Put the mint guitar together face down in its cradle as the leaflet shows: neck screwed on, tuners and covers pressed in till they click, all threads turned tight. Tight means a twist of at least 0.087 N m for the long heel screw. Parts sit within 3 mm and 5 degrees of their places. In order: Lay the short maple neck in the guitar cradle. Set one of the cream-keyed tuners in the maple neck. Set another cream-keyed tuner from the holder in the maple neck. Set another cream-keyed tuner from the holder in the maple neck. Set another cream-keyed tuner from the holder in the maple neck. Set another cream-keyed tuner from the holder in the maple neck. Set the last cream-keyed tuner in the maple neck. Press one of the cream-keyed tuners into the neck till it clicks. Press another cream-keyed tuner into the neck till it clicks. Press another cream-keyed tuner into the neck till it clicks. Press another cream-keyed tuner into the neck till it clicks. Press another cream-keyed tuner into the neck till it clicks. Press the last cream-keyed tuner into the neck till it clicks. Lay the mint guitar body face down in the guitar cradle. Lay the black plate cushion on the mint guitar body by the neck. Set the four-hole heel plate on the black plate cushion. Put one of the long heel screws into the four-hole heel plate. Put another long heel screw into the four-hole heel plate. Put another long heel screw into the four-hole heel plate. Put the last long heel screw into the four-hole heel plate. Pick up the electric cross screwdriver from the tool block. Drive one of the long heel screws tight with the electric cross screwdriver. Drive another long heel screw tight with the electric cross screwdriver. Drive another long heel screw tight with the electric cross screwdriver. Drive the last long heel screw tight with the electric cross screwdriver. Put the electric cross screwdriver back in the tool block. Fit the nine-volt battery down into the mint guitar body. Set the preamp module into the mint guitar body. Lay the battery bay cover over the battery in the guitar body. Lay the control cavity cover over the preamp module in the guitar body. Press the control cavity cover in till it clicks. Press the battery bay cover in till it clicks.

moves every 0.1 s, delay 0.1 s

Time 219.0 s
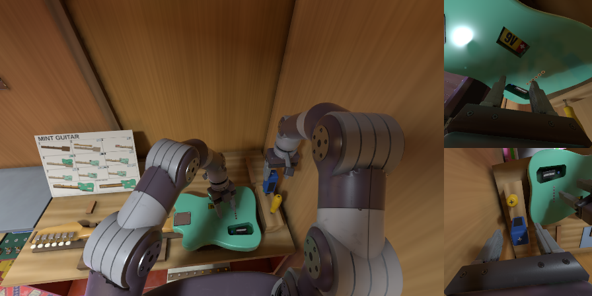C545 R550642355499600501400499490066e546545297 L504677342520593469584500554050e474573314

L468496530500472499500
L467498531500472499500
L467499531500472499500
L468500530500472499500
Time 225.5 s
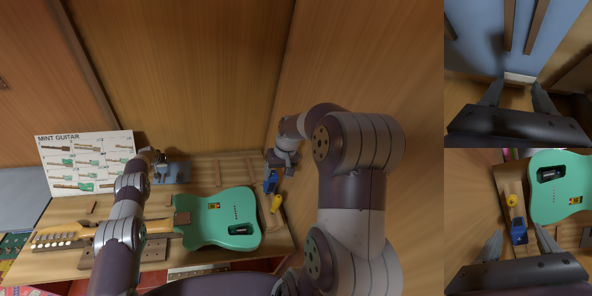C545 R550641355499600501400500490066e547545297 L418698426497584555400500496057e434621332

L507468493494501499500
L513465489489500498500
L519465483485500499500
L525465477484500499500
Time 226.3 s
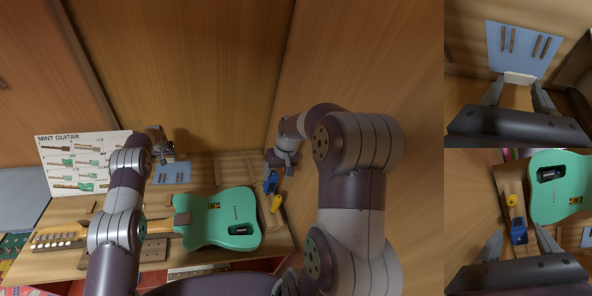C545 R550641355499600501400500490066e547545297 L436675411499595531400501494057e442594331

L541499463499499500500
L541500464499499500500
L542500464
L541499464
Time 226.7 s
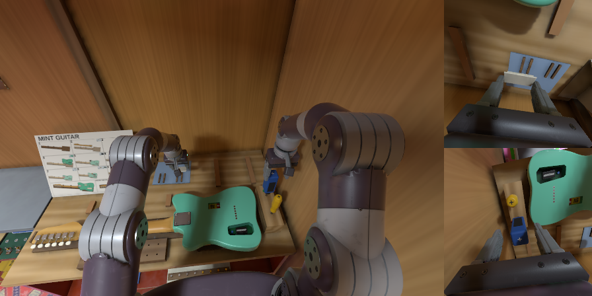C545 R550641355499600501400500490066e547545297 L453675396499595530400501494057e452578324

L541499465
L541499465499499500500
L541500465
L541500464501500500500
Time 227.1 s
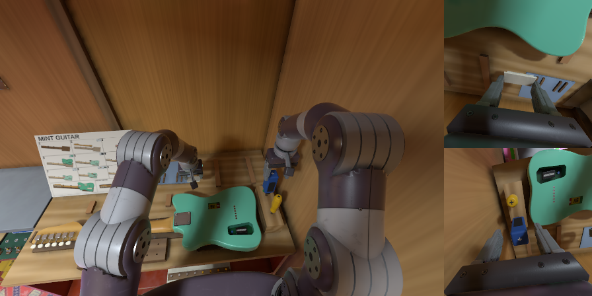C545 R550641355499600501400500490066e547545297 L471675382498596529400500493057e462570318

L537500467504500500500
L531501473509499501500
L526501478513500501500
L521501481514500500500
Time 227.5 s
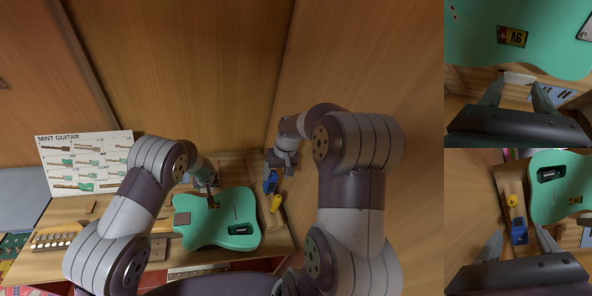C545 R550642355499600501400499490066e546545297 L484675370497593536400499492057e471566309

L515503484513500500500
L508508489509500501500
L504508494505500500500
L501505497
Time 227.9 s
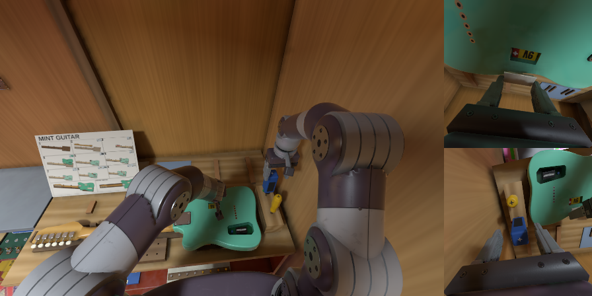C545 R550641356499600501400499490066e546545298 L491676365496585553400500492057e473573296

hold
hold
hold
hold
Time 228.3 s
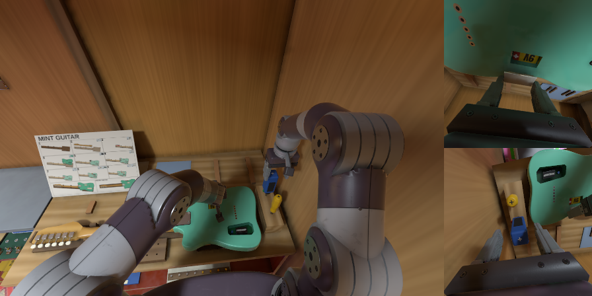C545 R550642356499600501400499490066e546545298 L492678364496584554400501492057e473575294

hold
hold
L499502487
L499504477
L500505478
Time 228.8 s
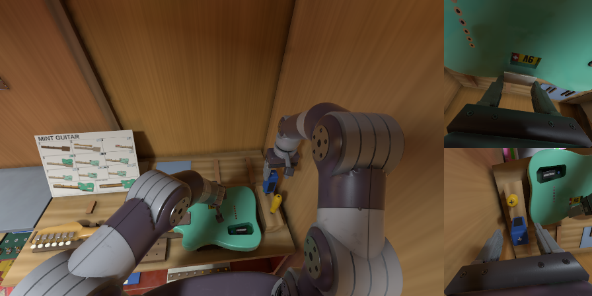C545 R550642355499600501400499490066e546545297 L492678362496584554400501492057e473575293

L499506484
L499506491
L500506497
hold
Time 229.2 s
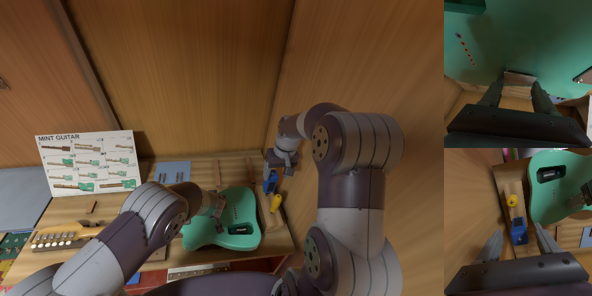C545 R550641356499600501400499490066e546545298 L492681355496584554400501492057e472576289

L499502499
L499501499500500500500
hold
L499501499500500500511
hold
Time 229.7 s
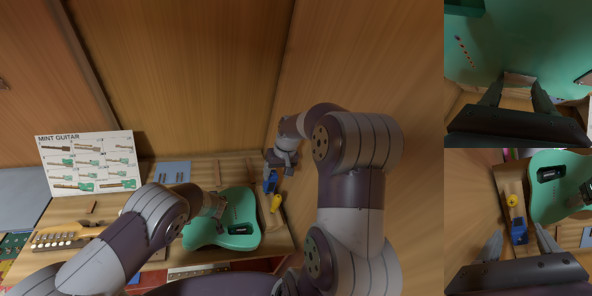C545 R550642356499600501400499490066e546545298 L492681355496584554400500492057e472577289

hold
L498501499
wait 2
L498499499
L496491499498498499500
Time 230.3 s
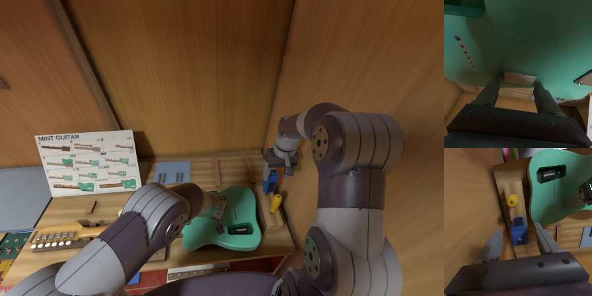C545 R550642356499600501400499490066e546545298 L492681355496584555400500493068e472577289

L493483500496496498500
L486484500491492497500
L479490499487488497500
L471493500485483496500
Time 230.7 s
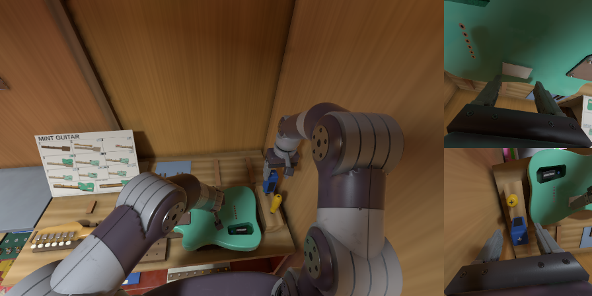C545 R550641356499600501400499490066e546545298 L489677355495588548401502486068e472570292

L464495500485479495500
Re500501500 L459497500490476494500e484486524
L456498499495475495500
L455498499498474495500
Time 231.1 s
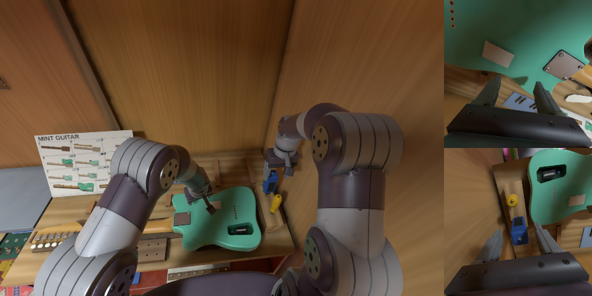C545 R550642355499600501400499490066e546546297 L474675355491596528409504458068e467561303

L455499499499473496500
L455499500499472496500
L456499500499473496500
L455499500499473496500
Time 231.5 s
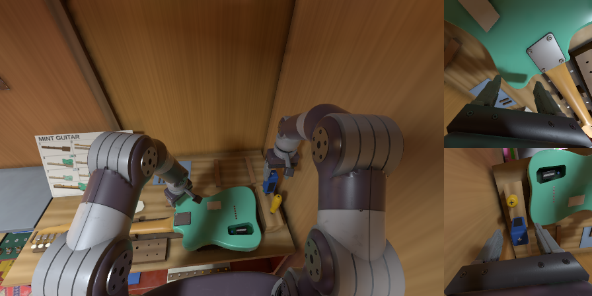C545 R550642355499600501400499490066e547546298 L455675356488597521434508426068e457560306

L455499500499473496500
L455499499498473496500
L456499500498473496500
L457499500499474496500
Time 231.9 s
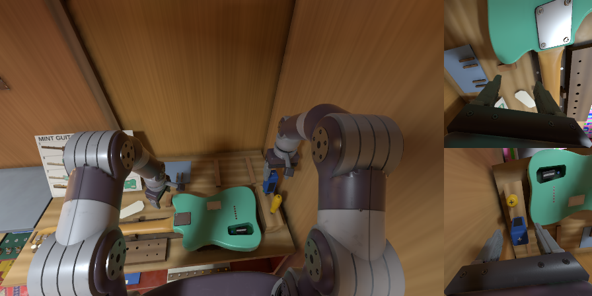C545 R550642355499600501400499490066e547546297 L436675356488598513469509405068e446561308

L456499500499474496500
L456501500499474496500
L456504500499473496500
L459512500498475496500
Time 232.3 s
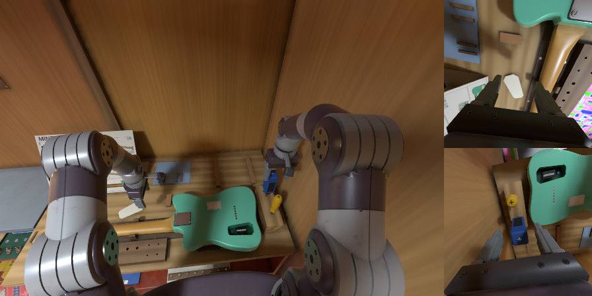C545 R550642355499600501400499490066e547546297 L417675356492599507509508401068e435564310

L463520500498478496500
L469529500498481496500
L475532500498484496500
L483529500499489498500
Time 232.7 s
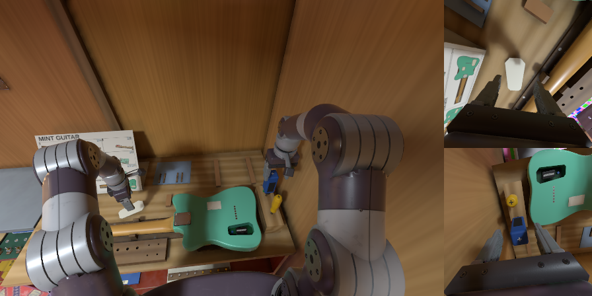C545 R550642355499600501400499490066e547546297 L401684356497600502542503409068e423574314

L490523500499494499500
L496513499500497500500
hold
hold
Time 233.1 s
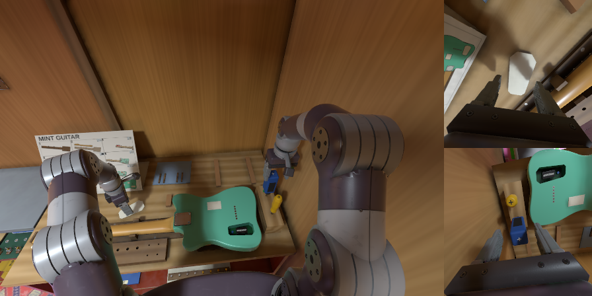C545 R550642355499600501400500490066e547546297 L396694356501600500553499415068e418583317

hold
L501499500
hold
hold
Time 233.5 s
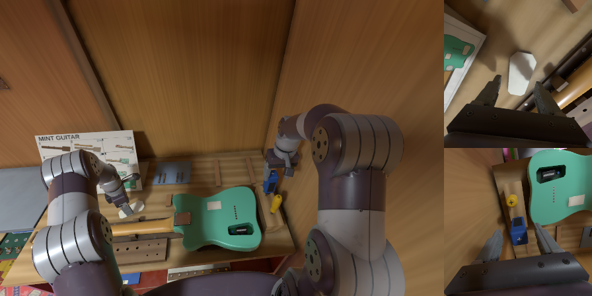C545 R550642355499600501400500490066e547546297 L396694357500600500553500415068e418583317

hold
hold
hold
L501499500
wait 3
L501505498
L502511497500501500500
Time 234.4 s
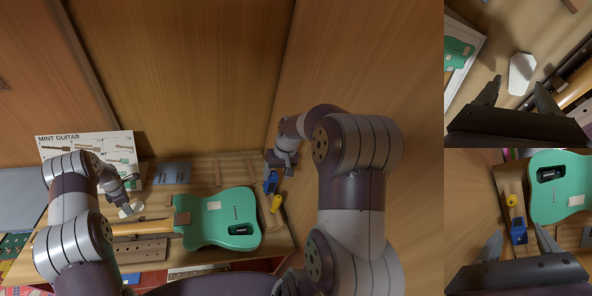C545 R550642355499600501400500490066e547546297 L396694357500600500553500415068e418583317

L502515498
L501515499500500500500
L501510499
hold
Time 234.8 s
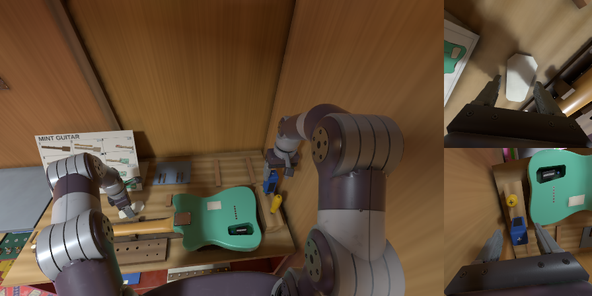C545 R550642355499600501400500490066e547546297 L397700356500600500552500415068e417588318

hold
hold
L500499499500500500476
L500499499
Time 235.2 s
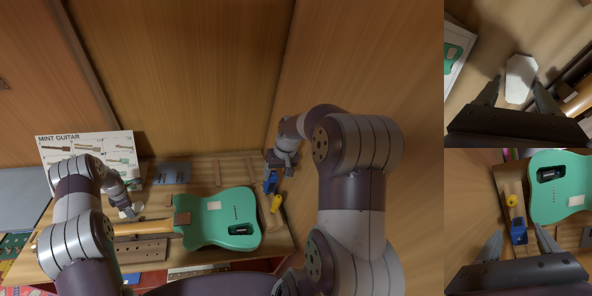C545 R550642355499600501400500490066e547546297 L397701356500600500552500415068e417588318

hold
hold
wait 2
L502491499500500500490
L504476498
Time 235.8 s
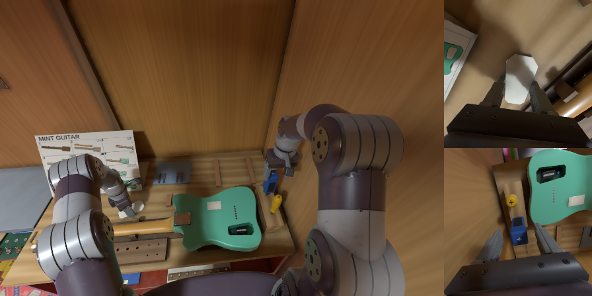C545 R550642355500600501400500490066e547546297 L397701356500600500552500415052e417588318

L510463496500501500500
L519455494500503500500
L529455491500504500500
L538461488499504499500
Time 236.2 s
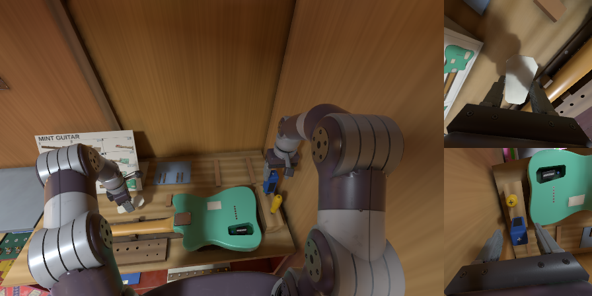C545 R550642355500600501400500490066e547546297 L402685355499600501550501413052e421576314

L544473486499505499500
L549485485499506499500
L552494484499507499500
L554498484499507499500
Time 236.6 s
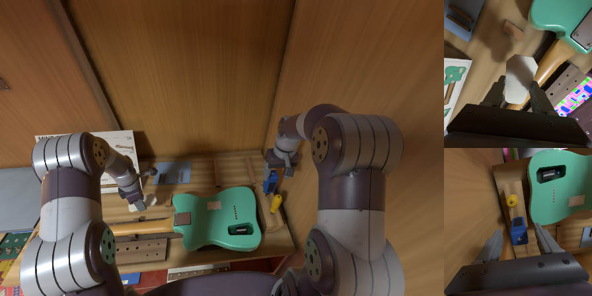C545 R550642355500600501400500490066e547546298 L421675349500600500542500409052e433563309

L554499484500507500500
L554500483500506499500
L554500483500506499500
L553499484500507499500
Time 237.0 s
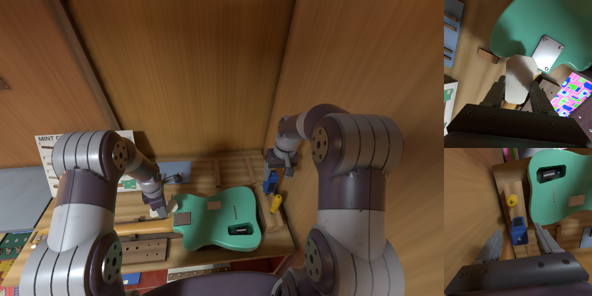C545 R550642355500600501400500490066e547546297 L444675343499600500534501406052e446559305

L554499484499507499500
L554500483499507499500
L554500483500507499500
L554500483500507499500
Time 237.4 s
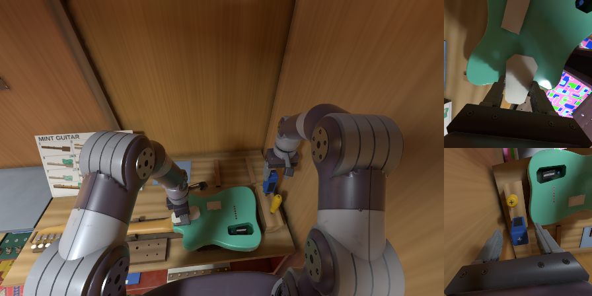C545 R550642355500600501400500490066e547546297 L467675336499600500523501403052e459557302

L554500484499507499500
L553500484499506499500
L550502485500506499500
L545504486500506498500
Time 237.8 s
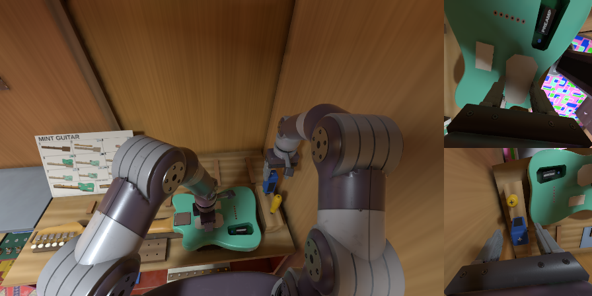C545 R550642356499600501400500490066e546546298 L490675330499600500514500401052e472558298

L536507489500504498500
L524510492500503499500
L512509495
hold
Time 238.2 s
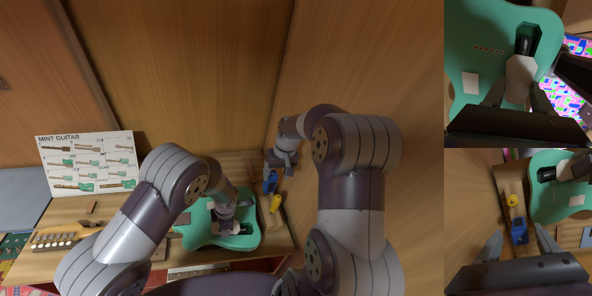C545 R550642356499600501400499490066e546546298 L503679326499600500508500400052e482561297

L500501499
hold
hold
hold
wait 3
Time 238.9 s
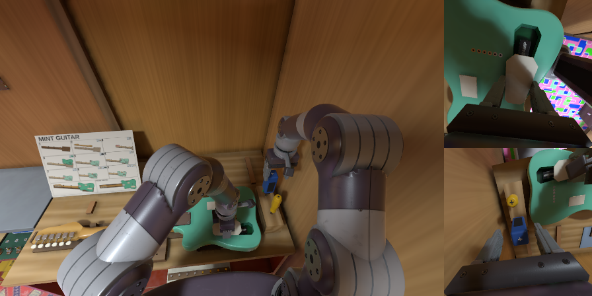C545 R550642356499600501400499490066e546546298 L504680326500600500508500400052e483562297

hold
L498499498
hold
L499499499
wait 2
L510501500
L521502501
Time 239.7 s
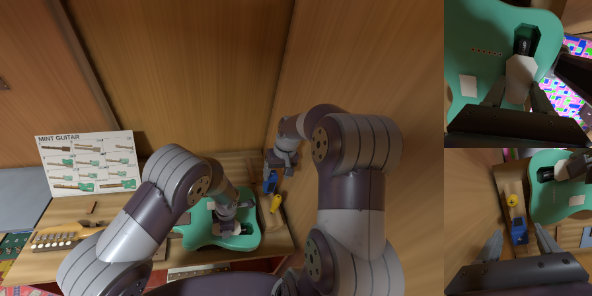C545 R550642356499600501400499490066e546546298 L504680326500600500508500400052e483562297

L526503501
L525503501
L519504501
L512505500
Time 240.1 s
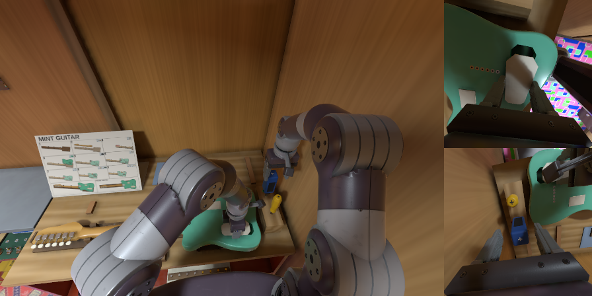C545 R550642356499600501400499490066e546546298 L512681326499600500508500400052e489565297

L506505500
L501505500
L499503499
L499501499
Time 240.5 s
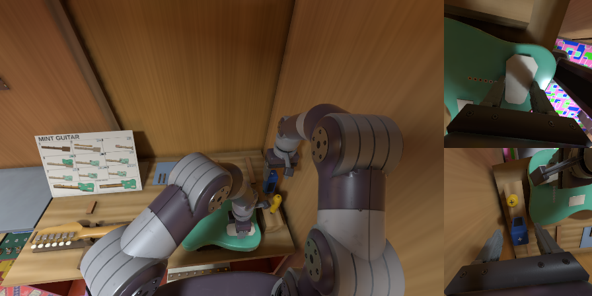C545 R550642356499600501400499490066e546546298 L517684327500600500508500400052e491568298

hold
hold
L499500499500500500510
hold
hold
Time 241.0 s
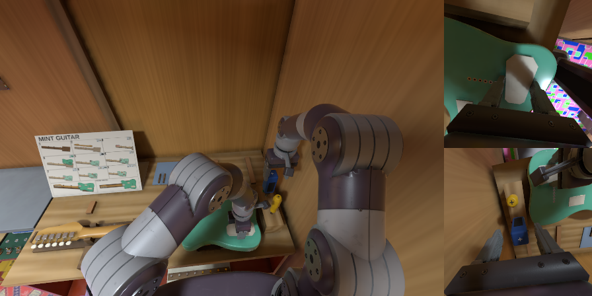C545 R550642356499600501400499490066e546546298 L517684327500600500508500400061e491568298

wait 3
L499497499
L499492499
L499490499
hold
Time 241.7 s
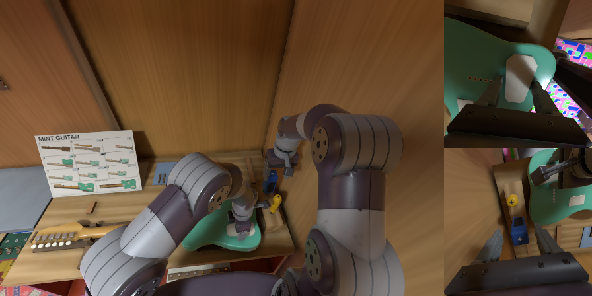C545 R550642356499600501400499490066e546546298 L517683327500600500508500400062e491567297

hold
hold
L500499499500500500460
L500499499500500500460
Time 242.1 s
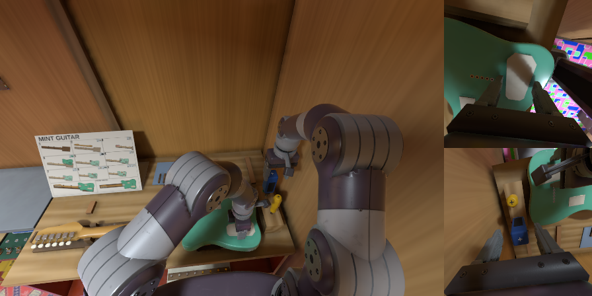C545 R550642356499600501400499490066e546546298 L517681327500600500508500400062e490567297

L499499499500500500460
L499499499500500500478
hold
hold
